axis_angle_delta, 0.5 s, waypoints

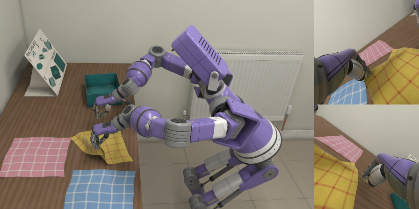R 652 -105 91, 26 0 -97, 97 0 26, 0, tips 13 43 122, 23 50 126, 3 51 126, -13 51 122. L 648 107 95, 26 0 -97, -97 0 -26, 0, tips 13 -42 123, 21 -45 124, 2 -50 126, -12 -46 121. Base. Camera 551 1277 1051, -11 -84 -54, -99 10 6

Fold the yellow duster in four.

right position: 3.0 1.3 -0.1; rotation: -0.06 0.41 0.91 13.1; gripper: 4.4; thumb: 0.1 -2.5 0.1; index: 0.0 2.7 0.1; middle: 0.0 2.5 0.0; ring: 0.0 2.2 0.0
left position: 0.0 0.0 0.0; gripper: 0.0; thumb: 0.7 -2.9 -1.5; index: -0.3 1.7 -0.9; middle: 0.3 1.1 -0.5
base: 0.0 0.0 0.0
